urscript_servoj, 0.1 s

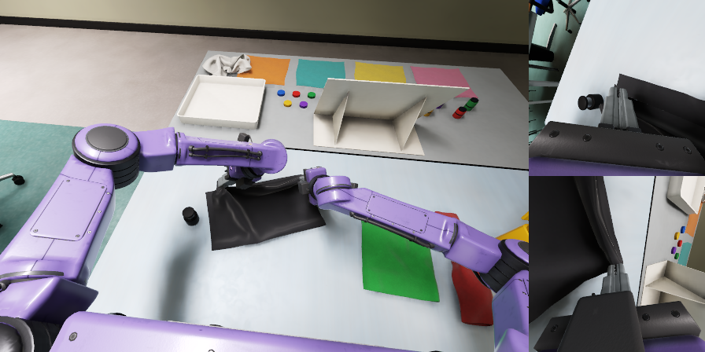R joints 55 43 101 112 -136 -72 -10, 549 -78 78, 65 21 -73, 69 23 69, 2. L joints 89 16 66 83 -56 -134 -43, 509 172 88, 4 69 -72, 33 -69 -65, 3. Torso joints 717. Base. Head 6 54. Camera 122 7 683, 58 6 -81, 10 -100 0
servoj([0.9528, 0.7446, 1.7583, 1.9549, -2.3732, -1.2498, -0.1746]) # right
rq_move(250) # right
servoj([1.5493, 0.2737, 1.1537, 1.4488, -0.9860, -2.3444, -0.7551]) # left
rq_move(247) # left
set_torso([0.717])
set_base([0.000, 0.000, 0.0000])
set_head([0.0997, 0.9503])

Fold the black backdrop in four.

servoj([0.9508, 0.7222, 1.7472, 1.8993, -2.3832, -1.2114, -0.1969]) # right
servoj([1.4962, 0.2941, 1.1929, 1.4444, -1.0920, -2.3037, -0.7852]) # left
rq_move(251) # left
set_base([0.000, 0.000, 0.0001])
